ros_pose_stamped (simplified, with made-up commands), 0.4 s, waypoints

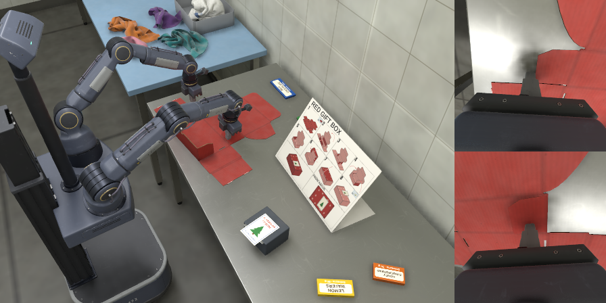R 638 -88 800, -2 15 -99, 9 -98 -15, 0. L 612 203 792, 0 0 -100, 10 -100 0, 0. Base. Camera -4 -1283 2127, 32 61 -72, 87 -50 -3
right_pose: {position: {x: 0.6382, y: -0.0876, z: 0.7996}, orientation: {x: -0.996, y: -0.046, z: 0.009, w: 0.075}}
right_gripper: {position: 0.0000}
left_pose: {position: {x: 0.6119, y: 0.2028, z: 0.7921}, orientation: {x: 0.999, y: 0.049, z: 0.001, w: 0.000}}
left_gripper: {position: 0.0000}
base: {forward: 0.0000, left: 0.0000, turn_left: 0.000}

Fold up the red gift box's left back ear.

right_pose: {position: {x: 0.6389, y: -0.0878, z: 0.7891}, orientation: {x: -0.996, y: -0.046, z: 0.010, w: 0.073}}
right_gripper: {position: 0.0004}
left_pose: {position: {x: 0.6132, y: 0.1950, z: 0.8123}, orientation: {x: 0.999, y: 0.048, z: 0.001, w: 0.001}}
base: {forward: -0.0001, left: -0.0001, turn_left: 0.000}
